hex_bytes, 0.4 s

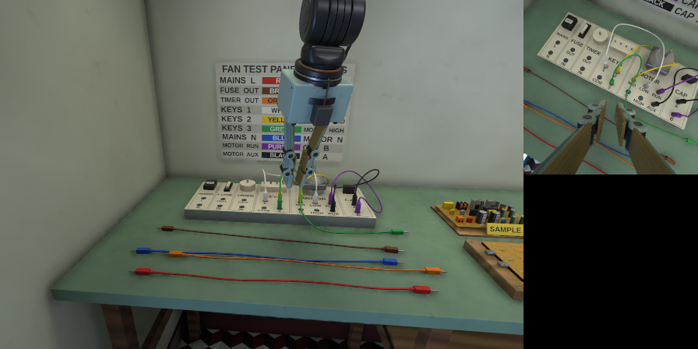R 81 249 627, -9 95 30, 97 1 26, 20. Base. Camera 416, 0 36 93, 100 -1 0

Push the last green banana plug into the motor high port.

706A0882C7D15FC504E30800800800
